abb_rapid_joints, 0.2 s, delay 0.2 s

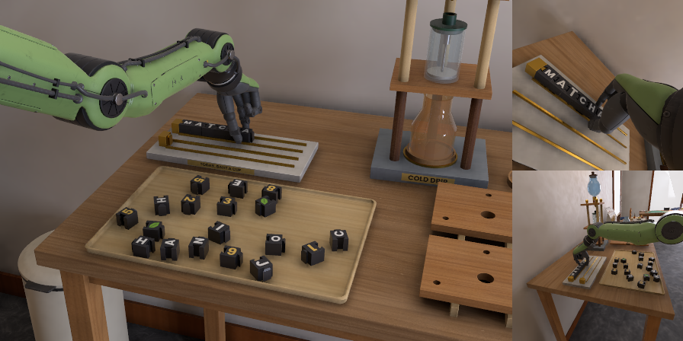R joints 52 1 39 -52 -17, 745 -176 36, 4 -18 -98, 98 22 0, 18, tips 15 23 125, 15 70 126, 6 43 73, -10 40 66. Torso joints 682. Base. Camera -245 -778 596, 76 44 -49, 50 -87 0
MoveAbsJ [51.7,0.8,38.7,-52.2,-16.6], vmax, fine, tool0;
g_MoveTo 18.2;
Set_thumb [15.1,23.4,124.5];
Set_index [15.2,70.4,125.9];
Set_middle [6.3,42.8,73.3];
Set_ring [-9.9,40.1,66.0];
Set_torso [682.3];
Set_base [0.0,0.0,0.0];

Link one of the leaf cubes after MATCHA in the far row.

MoveAbsJ [48.3,1.1,50.4,-60.5,-16.6], vmax, fine, tool0;
g_MoveTo 19.4;
Set_thumb [15.1,22.4,124.5];
Set_index [15.3,71.3,125.9];
Set_middle [6.2,43.3,73.3];
Set_ring [-10.0,40.3,66.1];
Set_base [-0.1,0.0,0.0];
